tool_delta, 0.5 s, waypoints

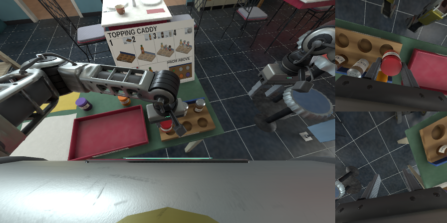R 369 358 274, 0 100 0, -100 0 0, 58. L -7 408 167, 0 100 0, -97 0 -24, 49. Base. Head 0 62. Camera 530, 0 88 47, 100 0 0

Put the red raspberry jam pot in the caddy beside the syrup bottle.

R501499500 L504484530501500500494 B500500500
